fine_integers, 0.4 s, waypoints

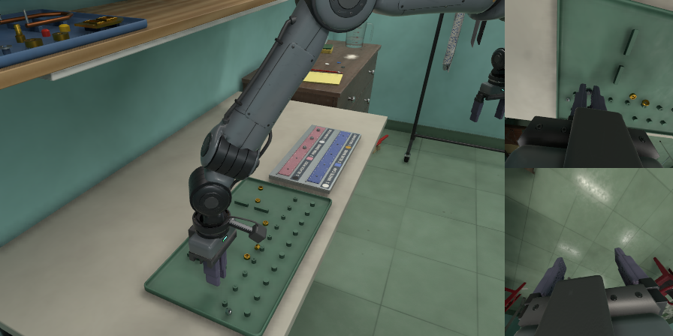R 527 -268 76, 0 0 -100, 0 -100 0, 94. L 35 788 50, 1 0 -100, 77 -64 0, 12. Base. Camera -502 835 627, 83 -19 -52, -23 -97 -1
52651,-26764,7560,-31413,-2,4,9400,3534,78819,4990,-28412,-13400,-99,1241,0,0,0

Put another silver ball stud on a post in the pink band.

52682,-26825,7590,-31416,0,0,9400,15606,70152,5212,-28437,-13409,-62,796,2,-2,1
